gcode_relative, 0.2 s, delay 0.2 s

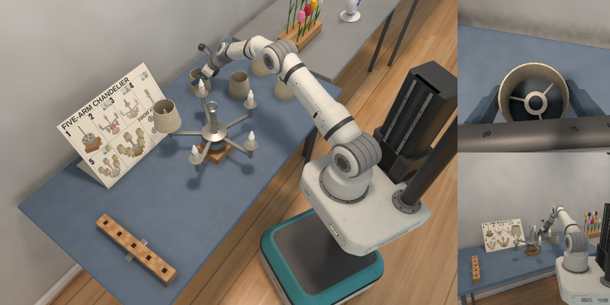R 267 -804 69, 46 -47 -75, -71 -70 1, 86. Base. Camera 676 426 1157, -25 -56 -79, -90 43 -2

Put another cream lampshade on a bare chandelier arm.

G91 G1 X0.9 Y0.3 Z25.7 A0.0 B0.0 C1.0 S80.8
